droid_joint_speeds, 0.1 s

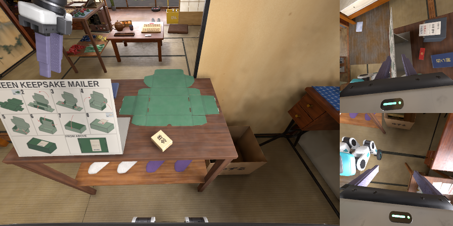R joints 119 18 54 119 53 97 32, 56 -521 1078, 0 0 -100, 0 -100 0, 128. L joints 117 25 -124 53 105 -115 -72, 519 371 1040, -31 39 -87, 95 9 -30, 40. Torso joints 311. Base. Head 0 50. Camera 147 0 1275, 64 0 -77, 0 -100 0

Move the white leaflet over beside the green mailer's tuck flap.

[0.00, 0.00, 0.00, 0.00, 0.00, 0.00, 0.00, 0.00, 0.01, 0.02, 0.01, 0.08, -0.05, 0.01, -0.13, 0.69, 0.000, 0.000, 0.000, 0.00, 0.00, 0.00]
